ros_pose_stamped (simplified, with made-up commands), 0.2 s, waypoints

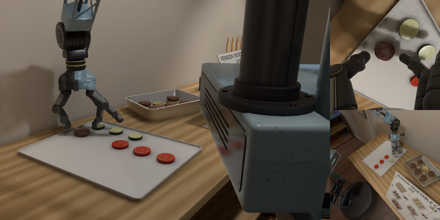R 606 558 50, 1 -2 -100, 17 -99 2, 65, tips 0 -45 176, 30 118 163, 0 43 178, -30 124 157. Camera -340 304 398, 95 -2 -31, -2 -100 2
pose: {position: {x: 0.6064, y: 0.5580, z: 0.0501}, orientation: {x: 0.996, y: 0.083, z: 0.003, w: 0.010}}
gripper: {position: 0.0649}
thumb: {thumb_x: 0.0000, thumb_y: -0.0454, thumb_z: 0.1755}
index: {index_x: 0.0303, index_y: 0.1176, index_z: 0.1632}
middle: {middle_x: 0.0000, middle_y: 0.0428, middle_z: 0.1782}
ring: {ring_x: -0.0303, ring_y: 0.1242, ring_z: 0.1570}

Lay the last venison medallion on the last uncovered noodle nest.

pose: {position: {x: 0.6073, y: 0.5583, z: 0.0392}, orientation: {x: 0.997, y: 0.083, z: 0.002, w: 0.009}}
gripper: {position: 0.0598}
thumb: {thumb_x: 0.0000, thumb_y: -0.0419, thumb_z: 0.1755}
index: {index_x: 0.0303, index_y: 0.1250, index_z: 0.1568}
middle: {middle_x: 0.0000, middle_y: 0.0393, middle_z: 0.1782}
ring: {ring_x: -0.0303, ring_y: 0.1240, ring_z: 0.1573}
